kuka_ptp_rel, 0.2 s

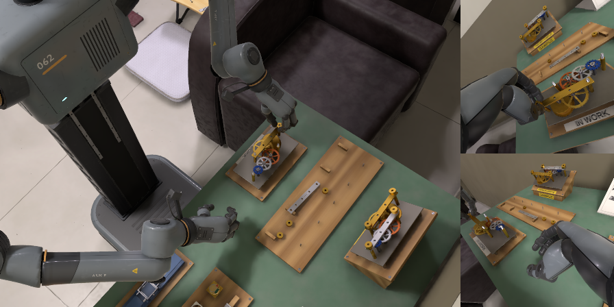R joints 31 46 -63 89 -91 29 -166, 440 20 64, -39 55 -74, 90 41 -16, 30, tips 17 23 123, 26 70 125, 6 70 125, -15 71 121. L joints -19 71 -32 130 -1 -51 78, 405 301 90, 4 1 -100, -99 -15 -4, 6, tips 18 -37 122, 25 -58 123, 6 -59 123, -13 -42 57. Torso joints 805. Base. Camera 793 -231 1158, -35 32 -88, 75 65 -7

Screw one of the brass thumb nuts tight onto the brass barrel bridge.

R: PTP_REL {A1 -0.22, A2 -0.18, A3 0.03, A4 -0.34, A5 0.28, A6 -0.09, A7 -0.59}
R: GRIP(30.2)
L: PTP_REL {A1 0.29, A2 6.91, A3 -0.75, A4 -1.65, A5 3.34, A6 13.09, A7 -6.09}
L: GRIP(0.0)
SET_torso({t1 2.0})
SET_base({forward -0.1, left 0.0, turn_left 0.04})
